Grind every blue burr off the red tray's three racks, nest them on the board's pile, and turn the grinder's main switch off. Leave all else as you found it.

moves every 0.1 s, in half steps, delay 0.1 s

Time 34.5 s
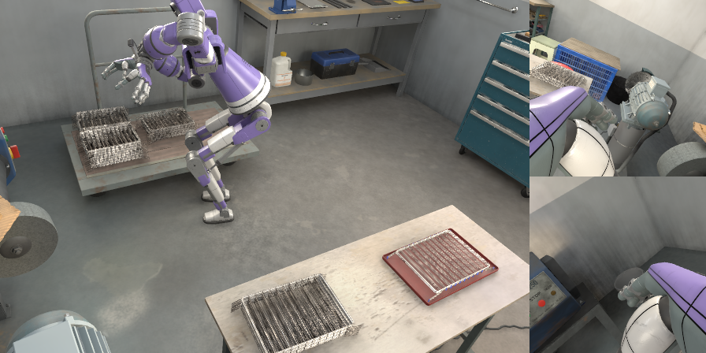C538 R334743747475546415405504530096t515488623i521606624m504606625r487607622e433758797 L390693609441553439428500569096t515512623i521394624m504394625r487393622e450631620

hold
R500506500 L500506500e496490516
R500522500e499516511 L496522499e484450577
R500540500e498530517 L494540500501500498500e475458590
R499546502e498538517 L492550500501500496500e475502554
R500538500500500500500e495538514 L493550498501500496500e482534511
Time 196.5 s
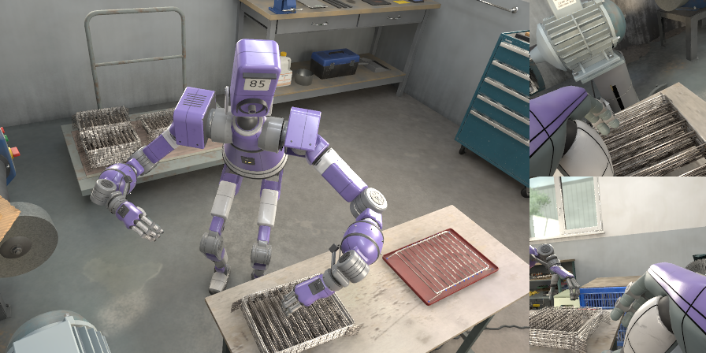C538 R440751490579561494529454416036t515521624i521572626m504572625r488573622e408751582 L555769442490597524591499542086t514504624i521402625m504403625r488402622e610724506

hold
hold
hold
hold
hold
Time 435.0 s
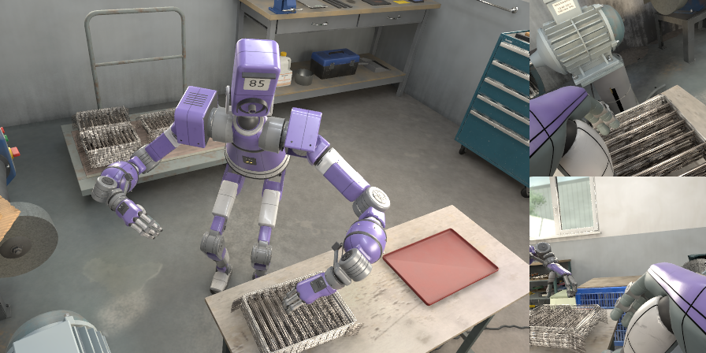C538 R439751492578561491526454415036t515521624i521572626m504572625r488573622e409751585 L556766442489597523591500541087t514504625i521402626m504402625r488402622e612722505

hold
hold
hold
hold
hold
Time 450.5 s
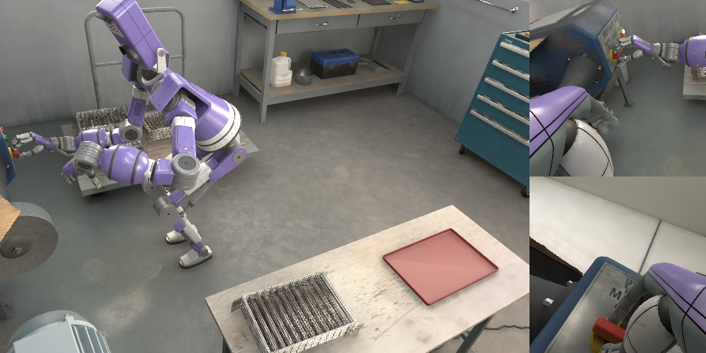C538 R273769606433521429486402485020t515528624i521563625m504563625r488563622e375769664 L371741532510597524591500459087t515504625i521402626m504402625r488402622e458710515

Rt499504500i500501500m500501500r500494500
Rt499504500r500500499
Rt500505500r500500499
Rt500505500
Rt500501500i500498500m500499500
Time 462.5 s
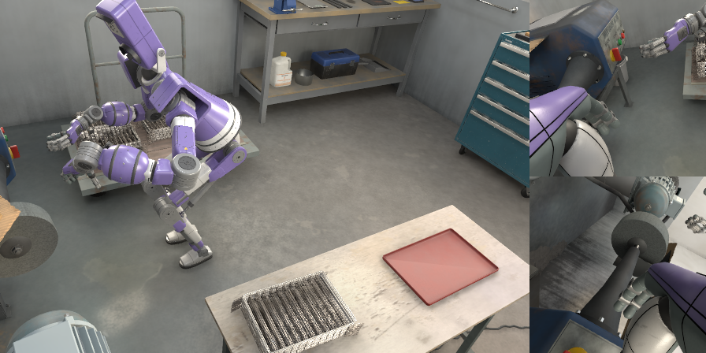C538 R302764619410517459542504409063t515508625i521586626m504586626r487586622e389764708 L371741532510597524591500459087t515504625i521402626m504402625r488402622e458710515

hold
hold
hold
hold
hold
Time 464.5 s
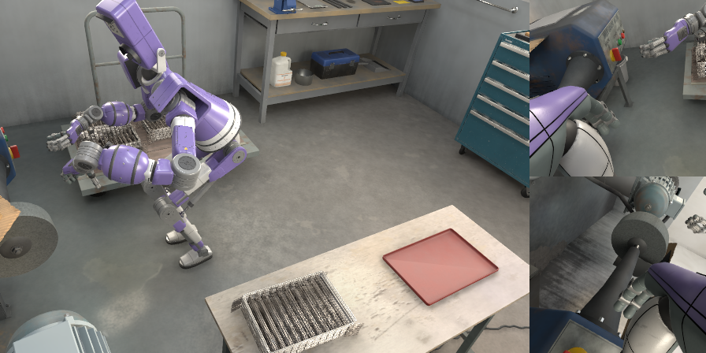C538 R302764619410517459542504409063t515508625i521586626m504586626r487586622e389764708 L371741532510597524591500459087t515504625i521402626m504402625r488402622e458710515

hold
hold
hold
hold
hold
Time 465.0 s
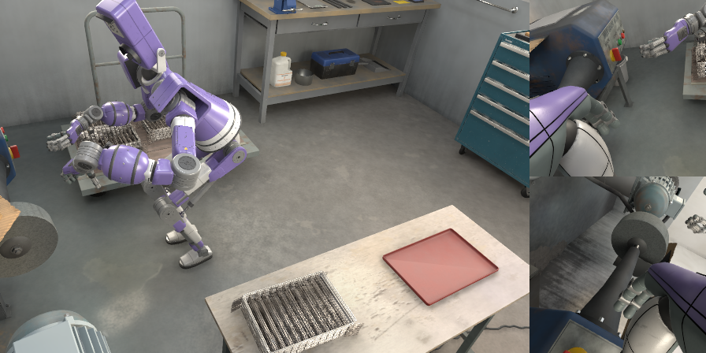C538 R302764619410517459542504409063t515508625i521586626m504586626r487586622e389764708 L371741532510597524591500459087t515504625i521402626m504402625r488402622e458710515

hold
hold
hold
hold
hold
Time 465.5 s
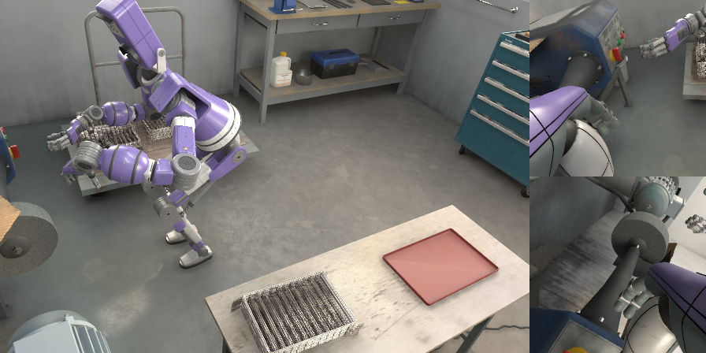C538 R302764619410517459542504409063t515508625i521586626m504586626r487586622e389764708 L371741532510597524591500459087t515504625i521402626m504402625r488402622e458710515

hold
hold
hold
hold
hold
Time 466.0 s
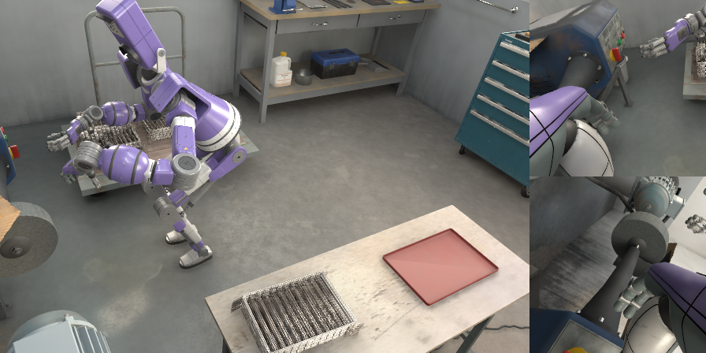C538 R302764619410517459542504409063t515508625i521586626m504586626r487586622e389764708 L371741532510597524591500459087t515504625i521402626m504402625r488402622e458710515

done
